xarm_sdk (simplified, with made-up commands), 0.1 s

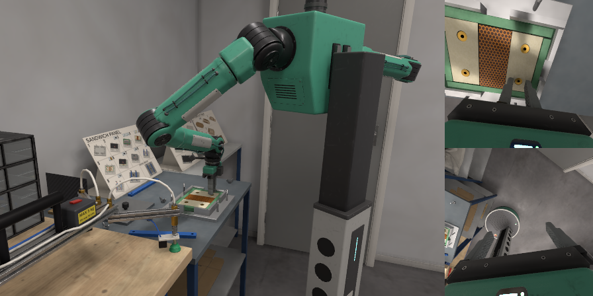R 285 -489 461, 0 0 -100, -35 -94 0, 110. L 391 155 53, 1 0 -100, 49 -87 1, 24. Base. Camera -576 971 550, 72 -65 -24, -66 -75 2
right.set_servo_cartesian([285.1, -488.5, 461.5, -179.9, 0.3, -20.3])
right.set_gripper_position(850)
left.set_servo_cartesian([391.2, 155.1, 52.7, 179.6, -0.4, 29.6])
left.set_gripper_position(186)
base.move(0.0, 0.0, 0.0)

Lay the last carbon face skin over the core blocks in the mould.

right.set_servo_cartesian([284.9, -488.3, 461.6, -179.9, 0.2, -20.3])
left.set_servo_cartesian([402.5, 177.3, 81.2, 179.6, -0.5, 29.7])
